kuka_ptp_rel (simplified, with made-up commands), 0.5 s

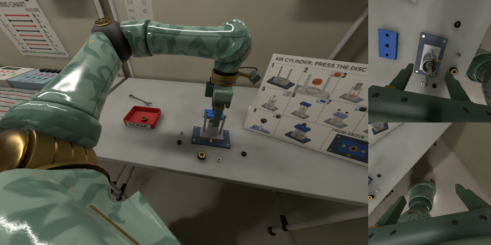R joints 146 45 -102 100 -104 129 -171, 464 -227 263, 0 0 -100, 0 -100 0, 110. L joints 127 43 -102 107 142 -108 39, 494 189 120, 0 0 -100, -85 -53 0, 70. Torso joints 218. Base. Head 42 44. Camera 182 55 395, 54 48 -69, 67 -75 0

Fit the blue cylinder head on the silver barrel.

R: PTP_REL {A1 -0.06, A2 -0.10, A3 -0.03, A4 -0.13, A5 -0.01, A6 -0.02, A7 -0.04}
L: PTP_REL {A1 1.70, A2 -2.42, A3 0.55, A4 -13.59, A5 5.44, A6 -7.06, A7 -6.84}
